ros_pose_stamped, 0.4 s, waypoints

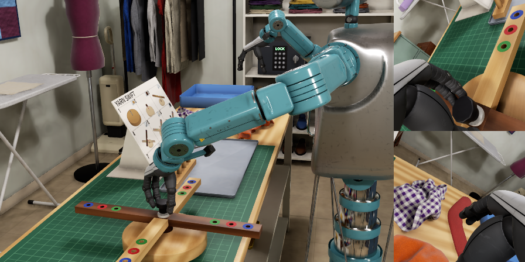R 505 -335 276, 0 0 -100, 98 -20 0, 96, tips 15 -12 123, 21 106 124, 4 106 125. L 369 604 110, -4 -1 -100, -92 39 4, 43, tips 15 -18 124, 24 -77 125, 6 -75 125. Base. Camera -202 1489 624, 45 -84 -30, -89 -46 -3
right_pose: {position: {x: 0.5049, y: -0.3350, z: 0.2758}, orientation: {x: -0.776, y: -0.631, z: -0.001, w: 0.002}}
right_gripper: {position: 0.0960}
right_thumb: {thumb_x: 0.0150, thumb_y: -0.0120, thumb_z: 0.1231}
right_index: {index_x: 0.0212, index_y: 0.1056, index_z: 0.1243}
right_middle: {middle_x: 0.0040, middle_y: 0.1063, middle_z: 0.1253}
left_pose: {position: {x: 0.3686, y: 0.6041, z: 0.1105}, orientation: {x: 0.551, y: -0.834, z: -0.009, w: 0.019}}
left_gripper: {position: 0.0429}
left_thumb: {thumb_x: 0.0149, thumb_y: -0.0182, thumb_z: 0.1242}
left_index: {index_x: 0.0238, index_y: -0.0771, index_z: 0.1253}
left_middle: {middle_x: 0.0065, middle_y: -0.0752, middle_z: 0.1252}
base: {forward: 0.0000, left: 0.0000, turn_left: 0.000}

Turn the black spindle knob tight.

right_pose: {position: {x: 0.5048, y: -0.3348, z: 0.2760}, orientation: {x: -0.776, y: -0.631, z: -0.001, w: 0.001}}
left_pose: {position: {x: 0.3686, y: 0.6041, z: 0.1105}, orientation: {x: 0.748, y: -0.664, z: 0.000, w: 0.017}}
left_gripper: {position: 0.0438}
left_thumb: {thumb_x: 0.0150, thumb_y: -0.0177, thumb_z: 0.1242}
left_index: {index_x: 0.0238, index_y: -0.0761, index_z: 0.1253}
left_middle: {middle_x: 0.0065, middle_y: -0.0750, middle_z: 0.1251}
base: {forward: -0.0002, left: 0.0002, turn_left: 0.000}
